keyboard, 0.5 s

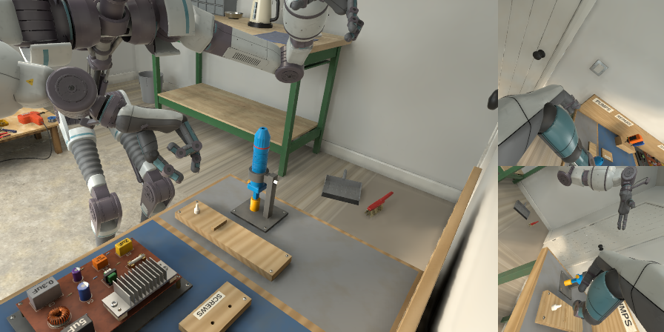R -102 376 615, 54 77 -34, 77 -28 58, 9, tips 22 37 151, 24 78 153, 9 54 91. L 183 88 868, -42 40 -81, -90 -27 33, 119, tips 21 14 152, 30 -130 154, 6 -130 154. Camera 488, 4 50 86, 100 -8 0

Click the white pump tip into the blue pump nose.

R> d10 f39 s9 k9 q8 l1 z9 thumb 0 3 0 index 0 -1 0 middle 1 0 0
